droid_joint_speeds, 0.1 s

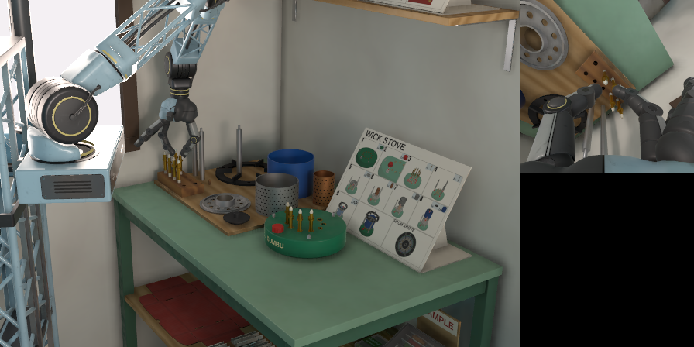R joints -29 54 50 107 -53 46 -53, 303 590 953, -6 2 -100, -94 33 6, 17, tips 0 -21 175, 30 124 157, 0 19 178, -30 125 157. Torso joints 610. Base. Camera 386 -1726 1717, 7 94 -34, 100 -8 1

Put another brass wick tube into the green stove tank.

[-0.06, 0.07, -0.08, -0.03, -0.06, -0.06, 0.03, 0.89, 0.000, 0.000, 0.000, 0.000, 0.000, 0.000, 0.000, 0.000, 0.000, 0.000, 0.000, 0.000, -0.001, 0.000, 0.000, 0.00]
